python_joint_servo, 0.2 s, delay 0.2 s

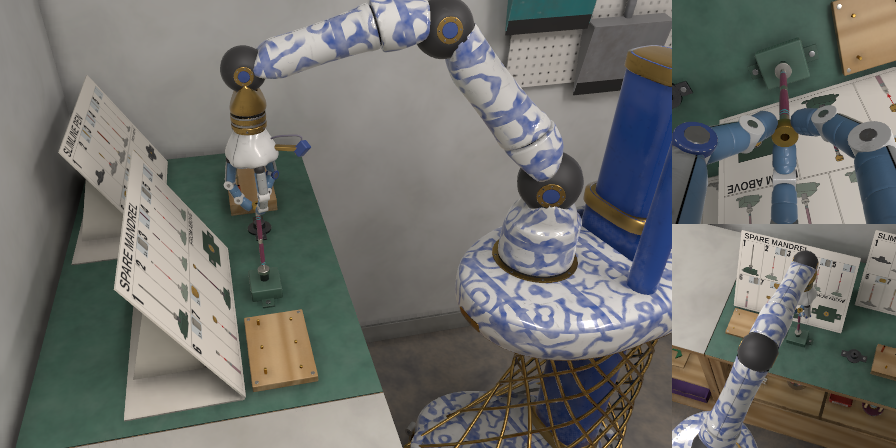R joints 38 32 21 75 -11 75 -46, 542 -213 202, 1 1 -100, 87 50 1, 13, tips 0 -14 146, 14 6 146, -13 8 146. Torso joints 518. Camera 790 715 797, -33 -76 -56, -91 41 -2
arm.servo_j([0.658, 0.566, 0.372, 1.306, -0.192, 1.301, -0.808])
arm.gripper.move(0.013)
arm.move_thumb(0.000, -0.014, 0.146)
arm.move_index(0.014, 0.006, 0.146)
arm.move_middle(-0.013, 0.008, 0.146)
torso.move(0.518)

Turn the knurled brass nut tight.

arm.servo_j([0.527, 0.551, 0.161, 1.302, -0.071, 1.291, 0.090])
arm.gripper.move(0.000)
arm.move_thumb(0.000, -0.003, 0.140)
arm.move_index(-0.003, 0.000, 0.137)
arm.move_middle(0.002, -0.002, 0.137)
